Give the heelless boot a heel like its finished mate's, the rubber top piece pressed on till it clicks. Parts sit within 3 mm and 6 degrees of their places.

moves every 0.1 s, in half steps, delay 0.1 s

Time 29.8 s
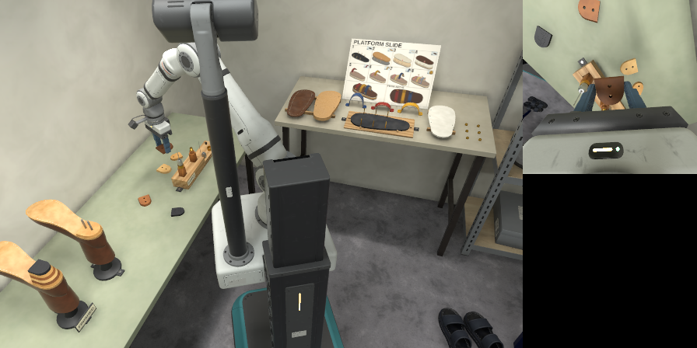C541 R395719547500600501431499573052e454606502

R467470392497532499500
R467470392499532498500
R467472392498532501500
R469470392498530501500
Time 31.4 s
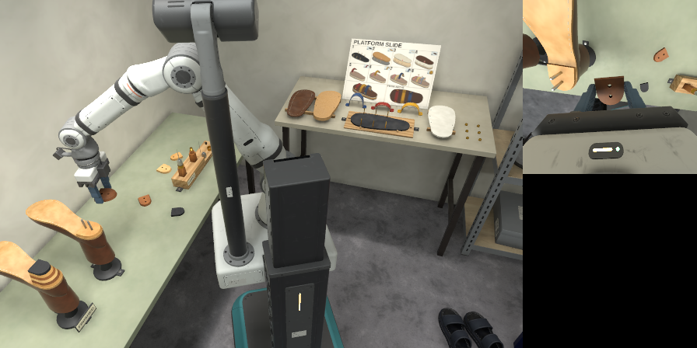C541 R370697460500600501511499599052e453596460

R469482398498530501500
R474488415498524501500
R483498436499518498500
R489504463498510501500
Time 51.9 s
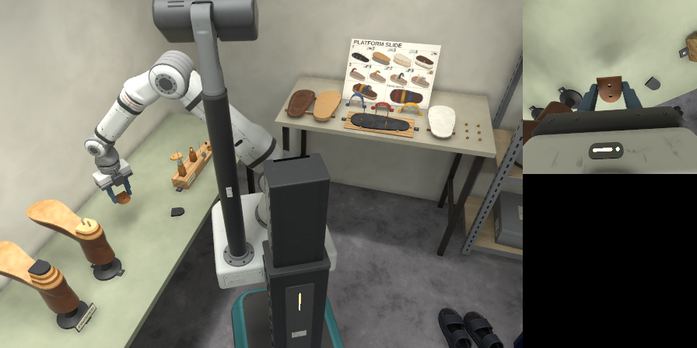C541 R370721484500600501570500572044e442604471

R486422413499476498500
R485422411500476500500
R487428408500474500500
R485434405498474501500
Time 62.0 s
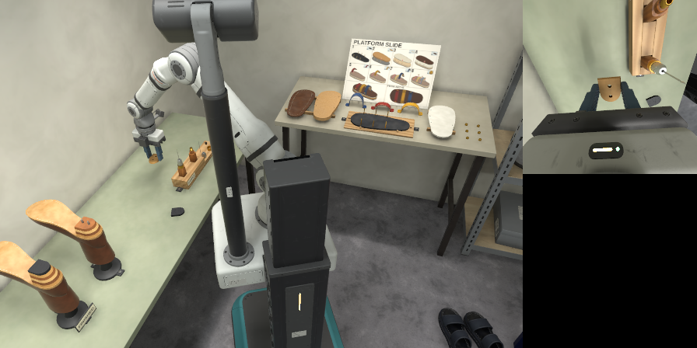C541 R386726542500600500595500469040e447610499

R475458389500452500500
R477460391500452500500
R475460391497454499500
R474458392498454501500
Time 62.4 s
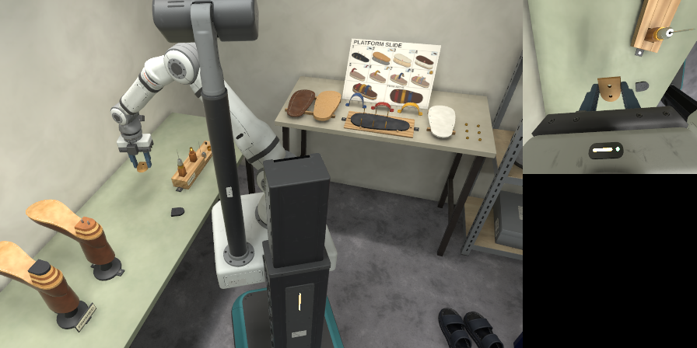C541 R381718519500600501600500501040e448603486

R475460389500454500500
R475460389500452500500
R475460389500452500500
R475460391497452499500
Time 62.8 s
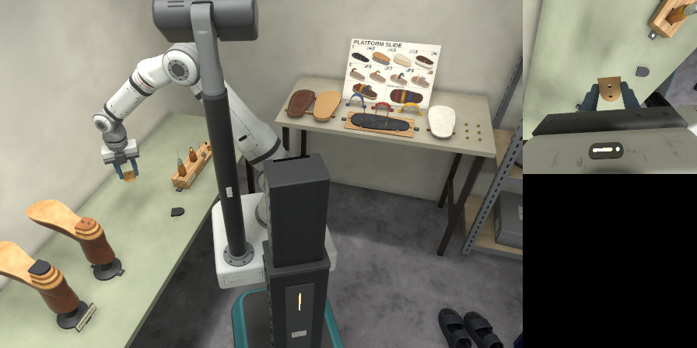C541 R376709497500600501594500534040e450599475

R475460389498454501500
R475462389498452501500
R475464389500452500500
R475464389499452498500
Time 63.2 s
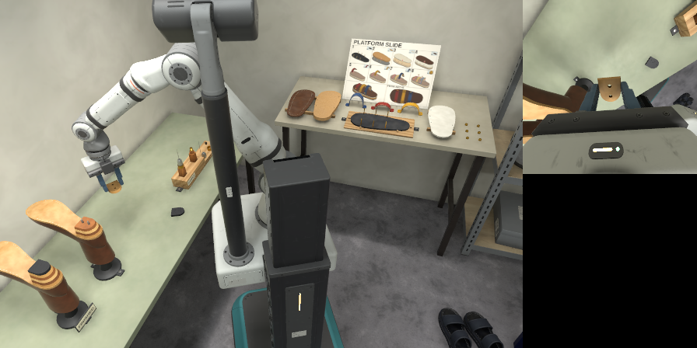C541 R371702475500600500578500563040e452597465

R474468388499454498500
R474472388498454501500
R474478394498454501500
R479488411498462501500
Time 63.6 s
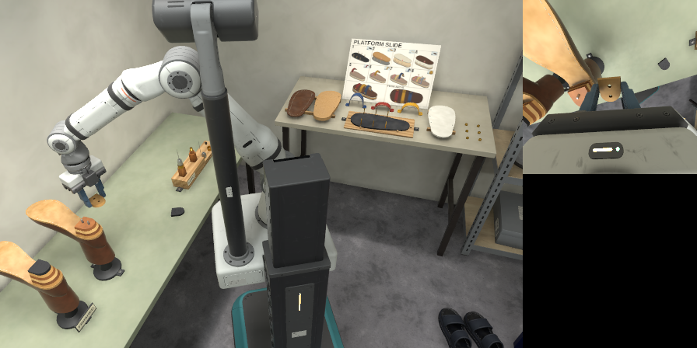C541 R366695453500600501554499584040e451597456

R484498433500472500500
R490506459500484500500
R494508481500492500500
R498508494
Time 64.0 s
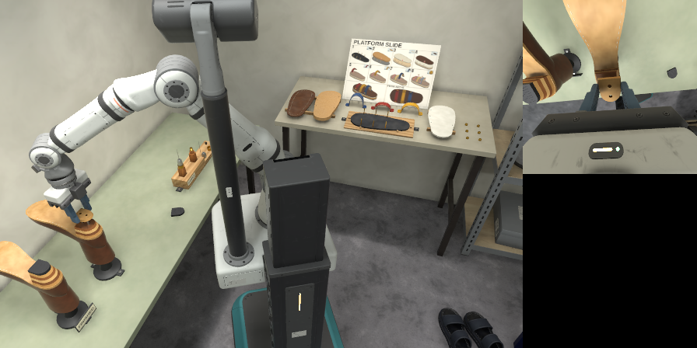C541 R363694438500600501535499594040e448599451

hold
hold
hold
R500500500
R500504500
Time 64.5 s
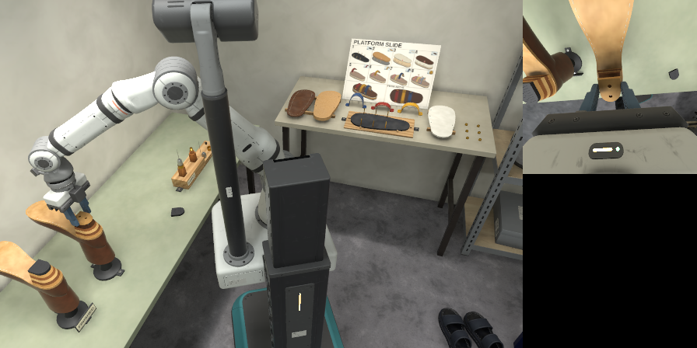C541 R363695438500600500534499594040e447600450

R500508500
R500510500
R500510500
R500510500
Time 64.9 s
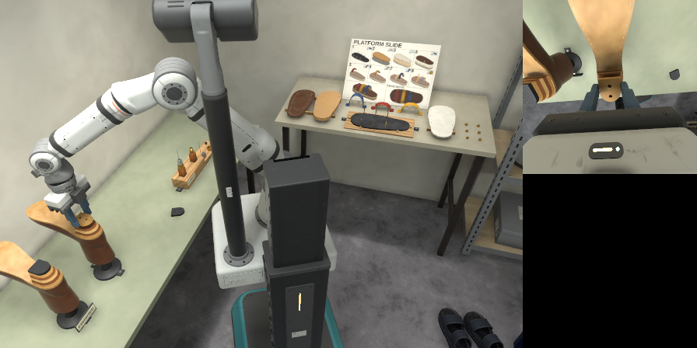C541 R363696438500600500534499594040e447600450

R500510500
R500512500
R500510500
R500510500
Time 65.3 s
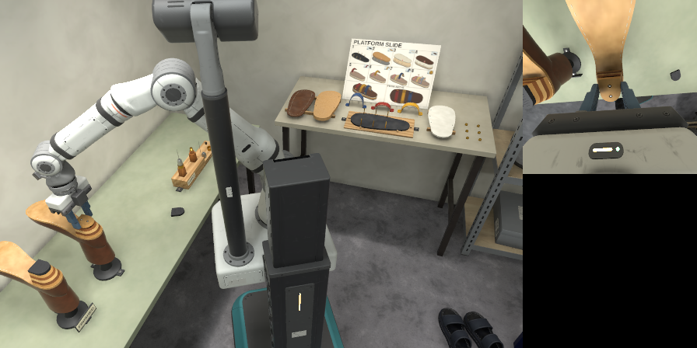C541 R363699438500600501534499594040e446601450

R500508500498500501516
hold
hold
hold
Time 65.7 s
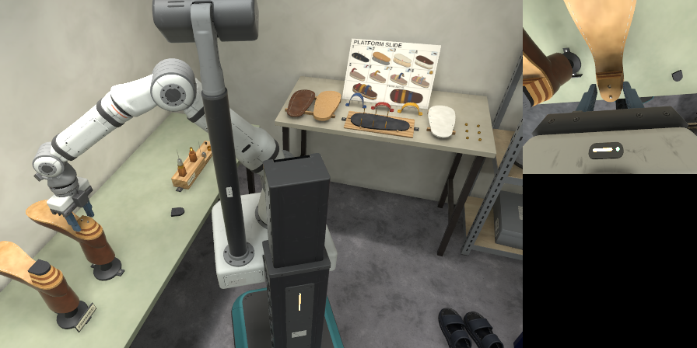C541 R363700438500600500533500594052e446601450

hold
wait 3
R503480503500498500500
R508462510
R524450527500494500500
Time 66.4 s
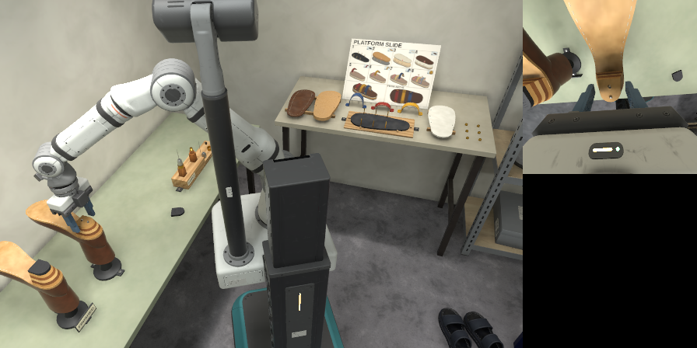C541 R363699438500600500533500594056e446601450

R539460549502490499500
R551490568502486499500
R558522578500486500500
R558550578500486500500
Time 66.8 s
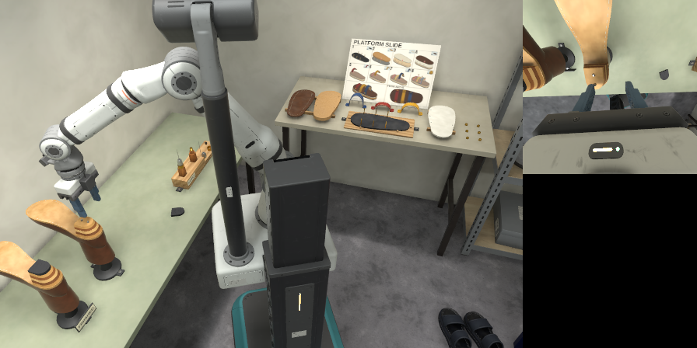C541 R369692446500600500527500596056e454595454

R556564574500486500500
R554574569502486499500
R553576567502486499500
R553576567500488500500
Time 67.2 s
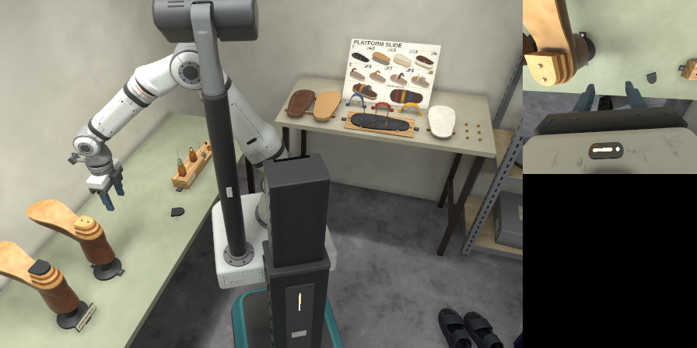C541 R381704461500600500518500598056e458593460

R550578566500488500500
R550578566500488500500
R550580566502488499500
R550578566502488499500
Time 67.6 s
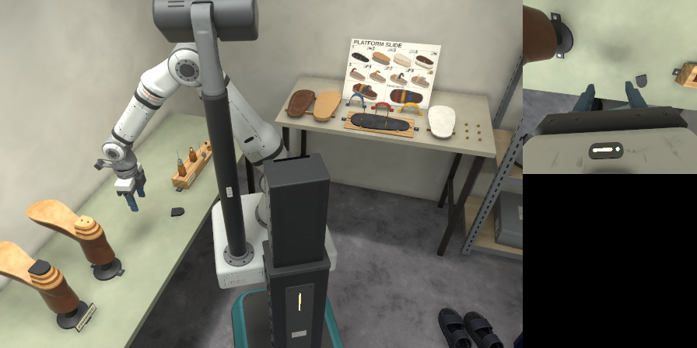C541 R391719475500600500509500600056e456594466

R550580564502486499500
R550580564500488500500
R549580562500488500500
R546578559501488502500
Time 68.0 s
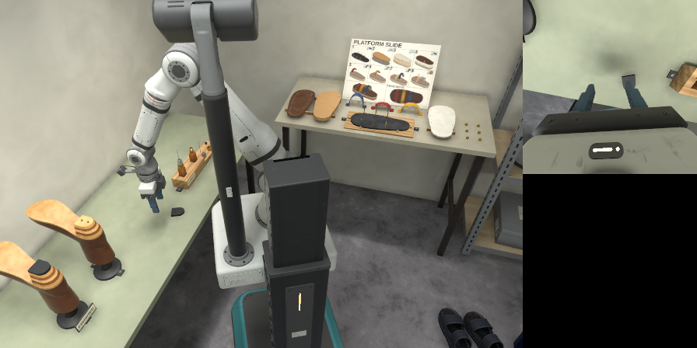C541 R401736488500600500500500600056e450599474

R541572553503490501500
R530558537502494499500
R518542523502496499500
R506526510
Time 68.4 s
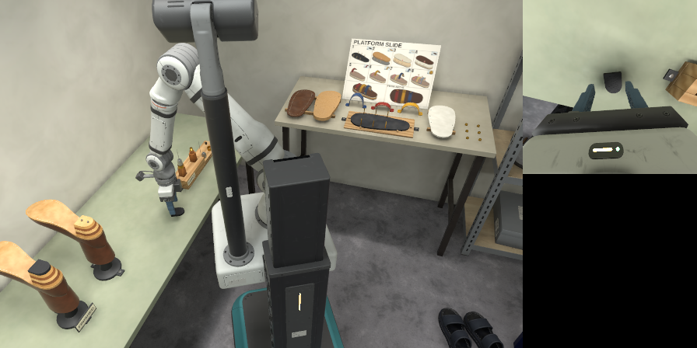C541 R409750498500600500493500600056e444606484

R503516503
R500506500
hold
R500500500
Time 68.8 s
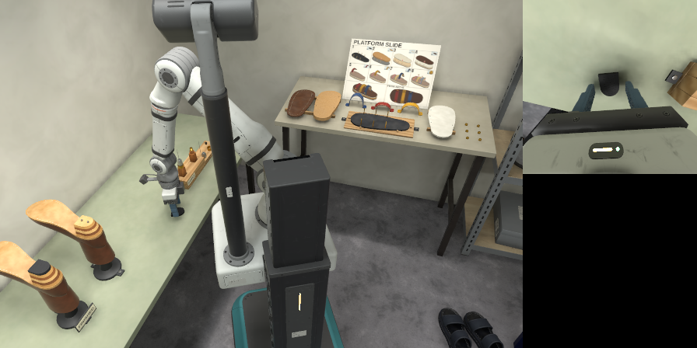C541 R410754499500600500492500600056e441609486

R500500500
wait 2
R500510500500498500494
R500518500
R500520500
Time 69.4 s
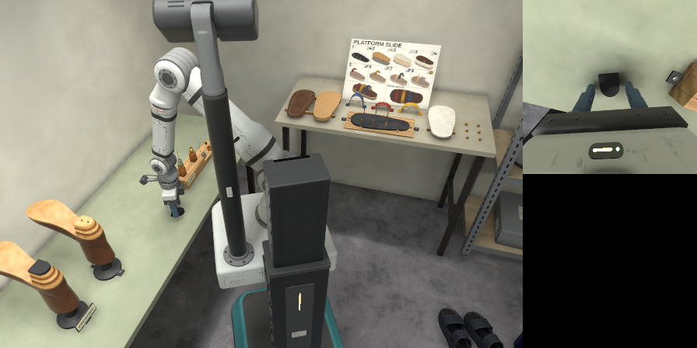C541 R410755499500600500491500600056e441609486

R500514500
hold
hold
hold
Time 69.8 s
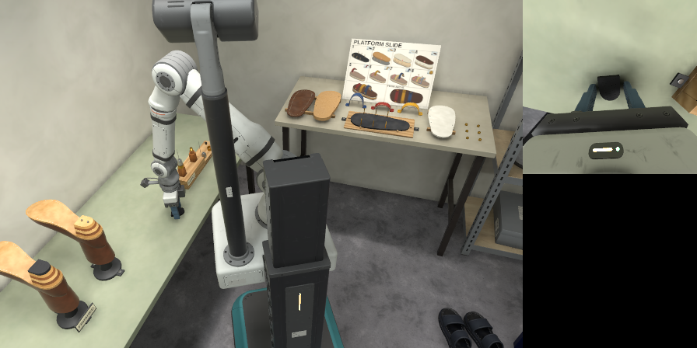C541 R410758499500600500491500600050e439611487

R500500500500500500475
hold
hold
hold
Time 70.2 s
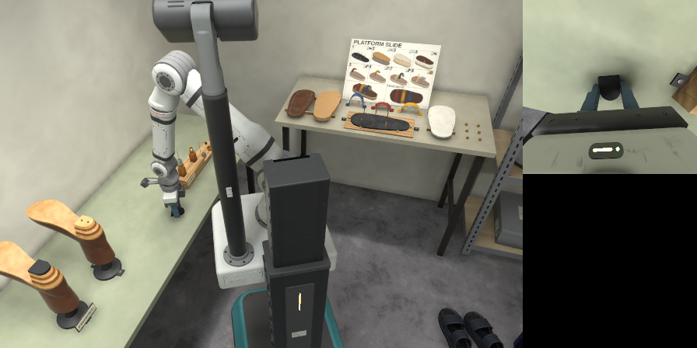C541 R410758499500600500491500600036e439611487

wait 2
R495480493
R488456486498502501500
R474432467498506501500
R463420452500510500500
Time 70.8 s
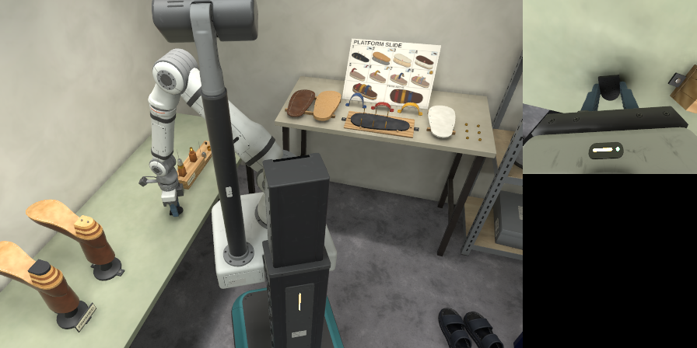C541 R409754498500600500492500600036e441609485

R453412442500512500500
R451412438500514500500
R451414438498514501500
R450414436498514501500
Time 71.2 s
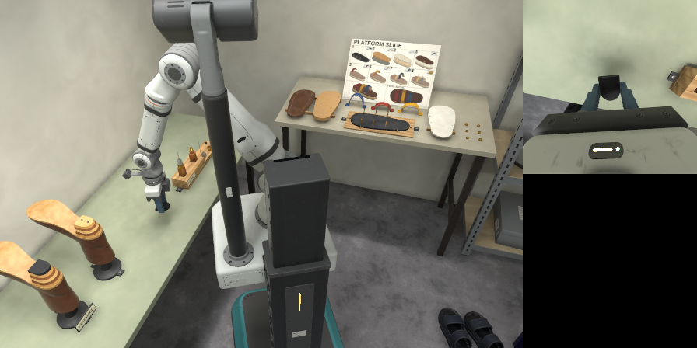C541 R400737487500600501500499600036e449600474

R450414434497514499500
R450416434499514498500
R448416437500512500500
R448416437500512500500
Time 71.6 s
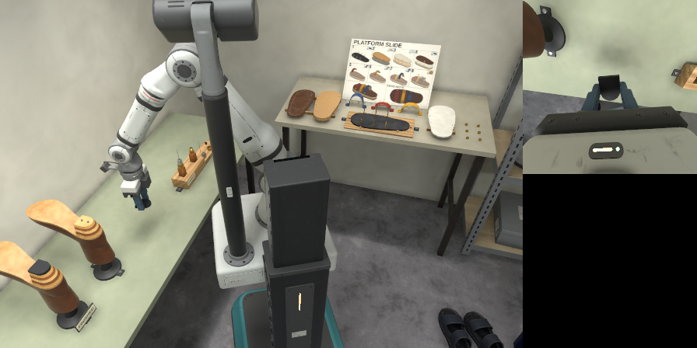C541 R390720475500600500510500600036e455595466

R448416435498514501500
R446420431498514501500
R445426427498514501500
R443432424500514500500
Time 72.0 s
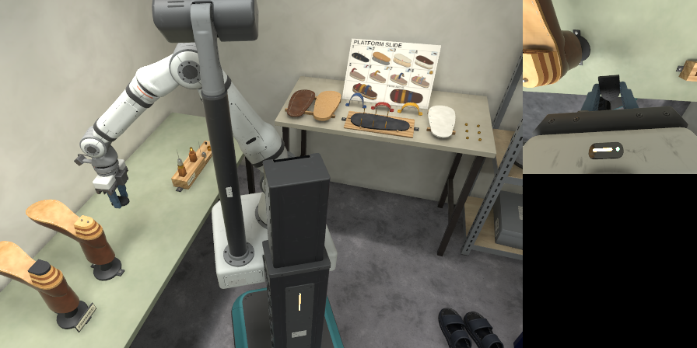C541 R380703461500600500519500598036e458593460

R441448418500516500500
R443466417500514500500
R454488428498512501500
R465504445498508501500
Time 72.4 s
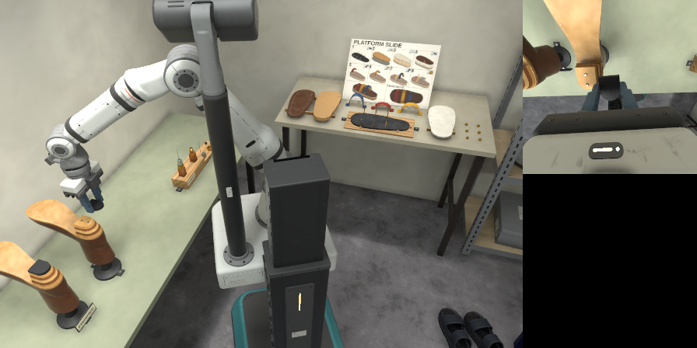C541 R369692445500600501529499596036e453596454

R481514469498506501500
R491516484
hold
hold
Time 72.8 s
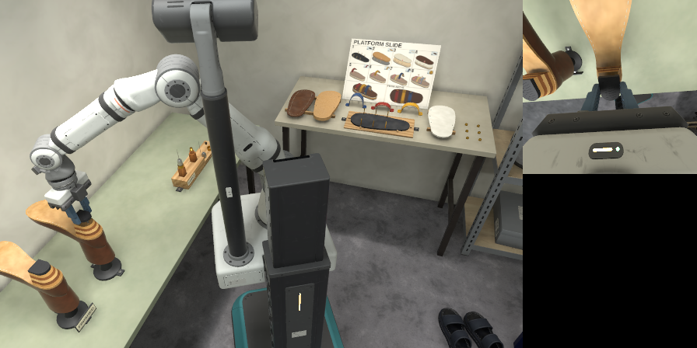C541 R364694437500600500533500594036e449599450

hold
hold
R498504501
R498510501
R498512501
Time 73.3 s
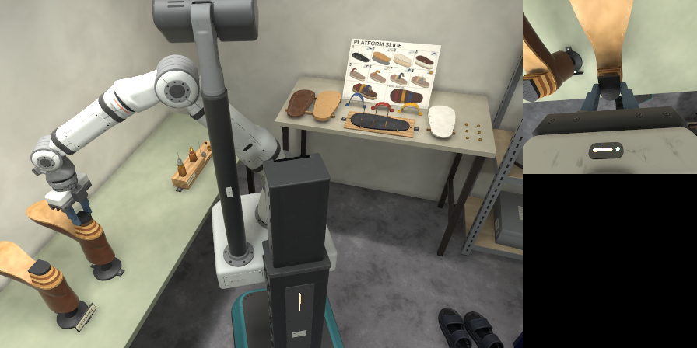C541 R364695437500600500533500594037e449599450

R501508502
R500506500
R500506500
hold
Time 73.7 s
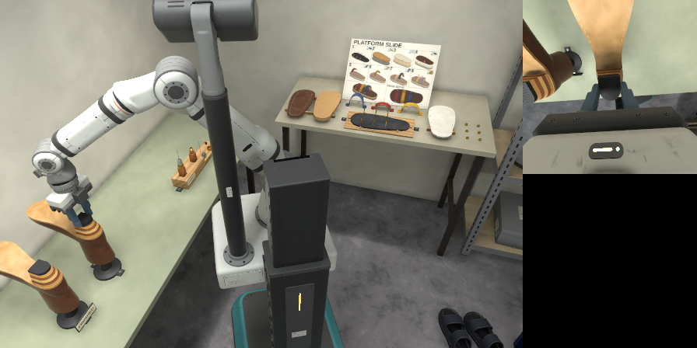C541 R364697437500600500533500594037e448600450

hold
hold
R502504499
R500510500
R500514500
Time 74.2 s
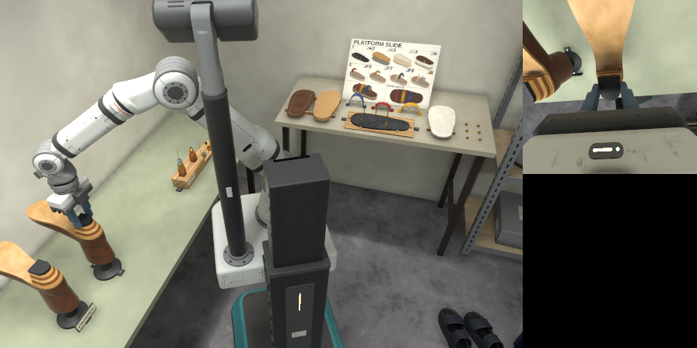C541 R364697437499600500533500594037e448600450

R500518500
R500524500
R500528500
R500528500501500497500
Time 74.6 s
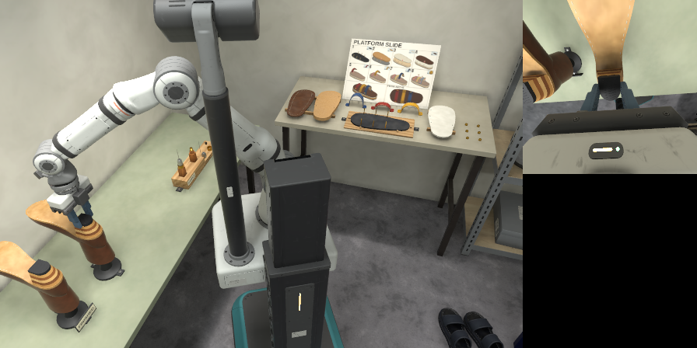C541 R364698437499600500533500594037e447600450

hold
hold
R502518499
R502510499
R502502499
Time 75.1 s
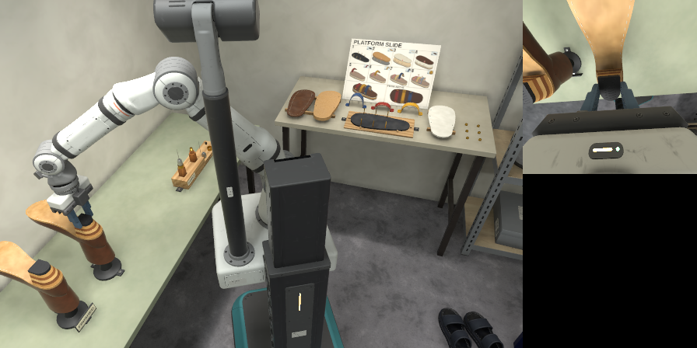C541 R364698437499600500533500594037e447600450

R502498499
R502496499
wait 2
R502498499
R502500499499500498513
hold
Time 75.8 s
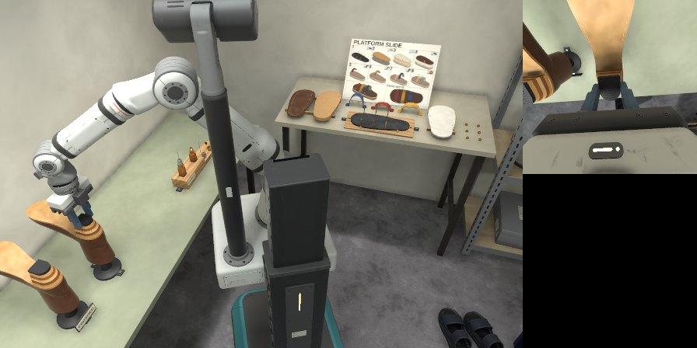C541 R364698437499600500533500594037e448600450

hold
hold
hold
hold
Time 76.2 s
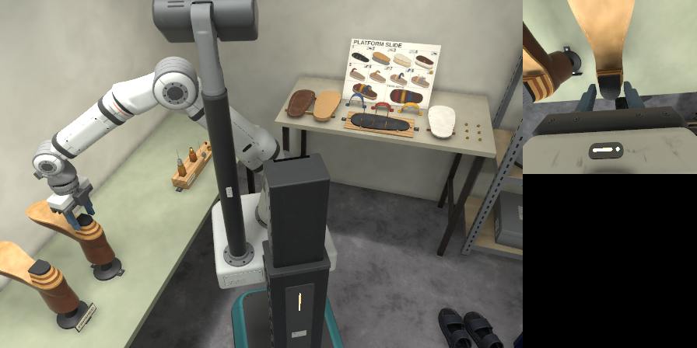C541 R364698437500600500533500594050e447600450

R501496502500500500529
R503478501
R507454501
R520428503
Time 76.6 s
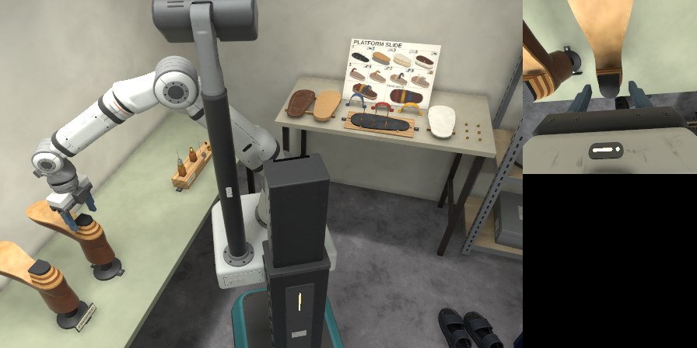C541 R364695437500600500533500594073e448600450

R539414506
R558414509
R567426512
R562452509
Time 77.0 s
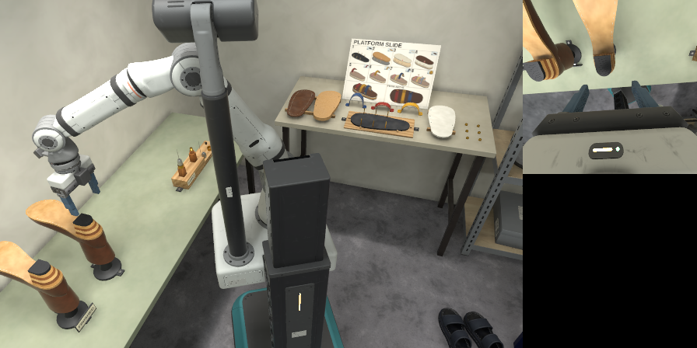C541 R373679439500600500533500594079e458593452

R551474508
R528492504
hold
R500500500
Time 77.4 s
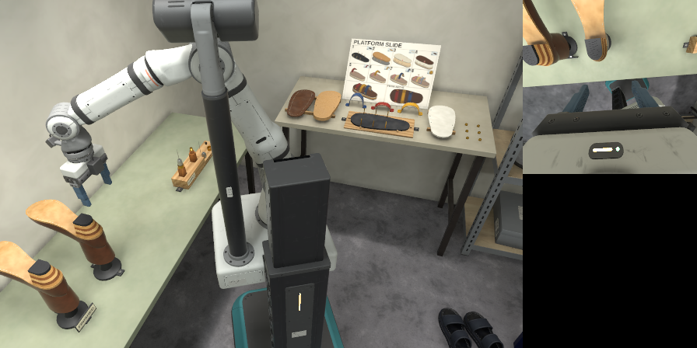C541 R381674440500600500533500594079e469588454

hold
hold
hold
hold
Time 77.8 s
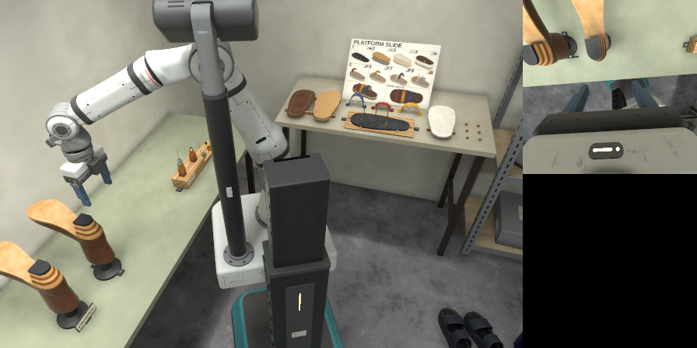C541 R381674440500600500533500594079e469588454

hold
hold
hold
hold
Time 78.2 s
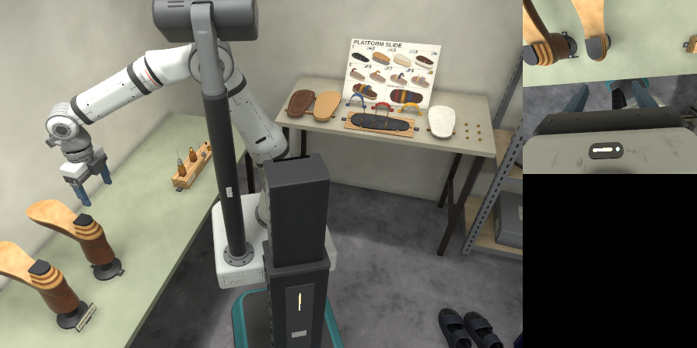C541 R381674440500600500533500594079e469588454

done
